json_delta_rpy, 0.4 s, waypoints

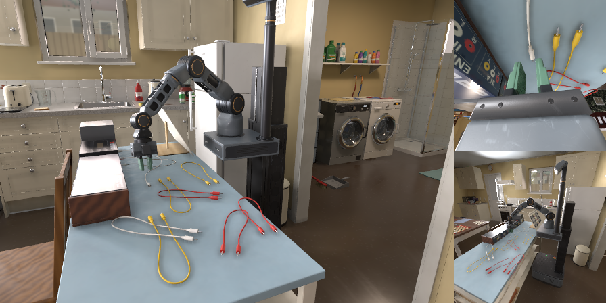R 538 236 77, -2 16 -99, -99 -13 -1, 22. Base. Camera 658 1391 472, -37 -89 -28, -92 38 1

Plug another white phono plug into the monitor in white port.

{"arm": {"position": {"x": -1.7, "y": -3.9, "z": -64.5}, "rotation": {"roll": -0.1, "pitch": 0.1, "yaw": 0.5}}}
